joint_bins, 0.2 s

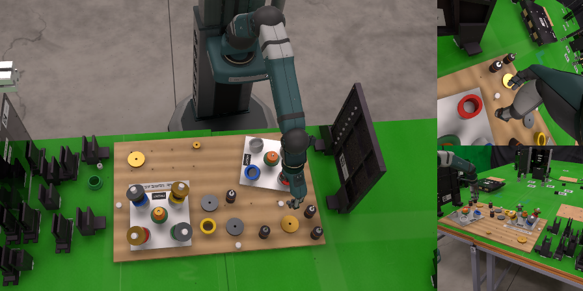R joints 0 31 81 46 -13, 660 5 111, -25 -14 -96, 94 18 -28, 61, tips 15 9 124, 21 85 125, 4 85 126. Torso joints 486. Base. Camera 1157 -405 1448, -46 15 -88, 22 97 6

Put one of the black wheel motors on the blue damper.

137 134 116 115 142 164 128 128 128 128 128 128 128 128 128 128 128 128 128
